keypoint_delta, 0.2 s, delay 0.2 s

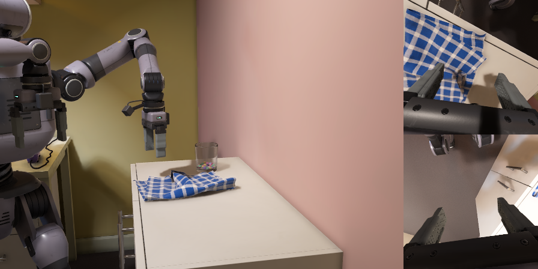R -391 203 974, 0 100 0, 70 0 72, 94. L -150 298 1251, 0 100 0, -44 0 90, 94. Camera 1207, 0 20 98, 100 1 0

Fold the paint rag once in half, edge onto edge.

R500500500 L494531508479500436518501562
